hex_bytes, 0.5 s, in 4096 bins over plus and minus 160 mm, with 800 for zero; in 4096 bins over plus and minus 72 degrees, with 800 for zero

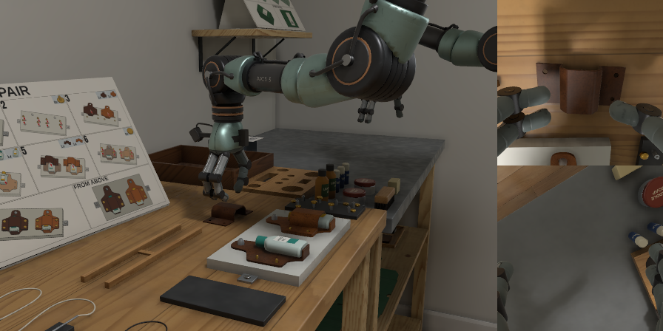R 352 173 1357, 0 100 0, -78 0 -63, 126, tips 0 -75 146, 12 74 147, -12 74 147. L -39 282 974, 0 100 -1, 50 0 87, 51, tips 0 35 132, 12 -34 133, -12 -34 132. Base. Camera 326, 0 22 97, 100 0 0

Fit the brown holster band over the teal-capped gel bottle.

80080080080080080000080080080080080080080080080080C7F8999800800800989800800800800800800800800800800800800
